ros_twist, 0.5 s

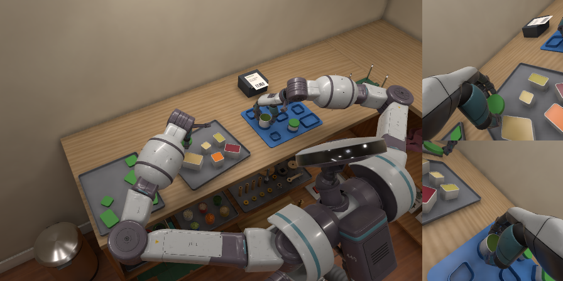R 685 -192 57, -1 -1 -100, 94 34 -1, 44, tips 22 25 153, 34 89 155, 8 91 154. L 738 211 119, 0 0 -100, -94 34 0, 53, tips 21 -20 153, 34 -94 154, 9 -93 154. Base. Camera -148 640 1248, 55 -35 -76, -55 -84 -1

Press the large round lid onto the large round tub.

right_twist: {linear: {x: 0.000, y: 0.000, z: -0.018}, angular: {x: 0.00, y: 0.00, z: 0.00}}
right_gripper: {position: 0.030}
right_thumb: {thumb_x: -0.002, thumb_y: 0.000, thumb_z: -0.002}
right_index: {index_x: 0.000, index_y: 0.000, index_z: 0.000}
right_middle: {middle_x: 0.003, middle_y: 0.000, middle_z: 0.000}
left_twist: {linear: {x: 0.000, y: 0.000, z: 0.000}, angular: {x: 0.00, y: 0.00, z: 0.00}}
left_gripper: {position: 0.039}
left_thumb: {thumb_x: 0.000, thumb_y: 0.000, thumb_z: 0.000}
left_index: {index_x: 0.000, index_y: 0.000, index_z: 0.000}
left_middle: {middle_x: 0.000, middle_y: 0.000, middle_z: 0.000}
cmd_vel: {linear: {x: 0.000, y: 0.000}, angular: {z: 0.000}}
